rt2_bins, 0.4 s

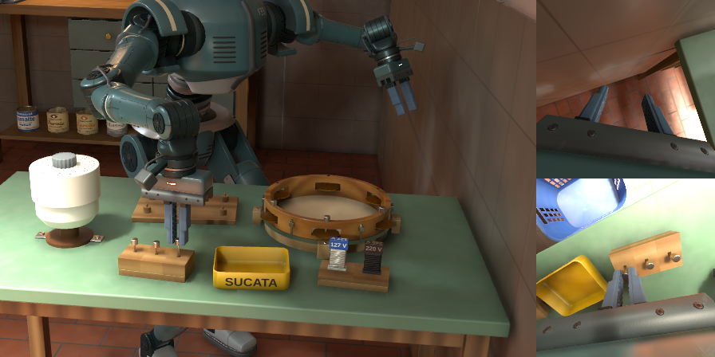R 541 -514 73, -1 0 -100, -86 -51 1, 10. L 418 298 142, 47 8 -88, 19 -98 1, 55. Base. Camera 1456 -1189 612, -67 65 -35, 69 73 3

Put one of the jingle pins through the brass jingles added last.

0 122 151 166 128 128 149 255 128 128 128 128 128 128 127 128 128 128
